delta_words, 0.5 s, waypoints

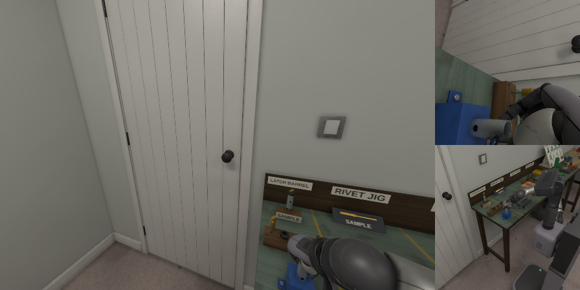R 213 393 264, 34 92 17, -44 -1 90, 10, tips 13 23 104, 13 54 105, 6 38 53, -8 36 47. Base. Camera 488, 0 28 96, 100 0 0

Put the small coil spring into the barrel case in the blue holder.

R up 16 cw 1 open 15t500490500i500511500m500500505r500498505 B500500500
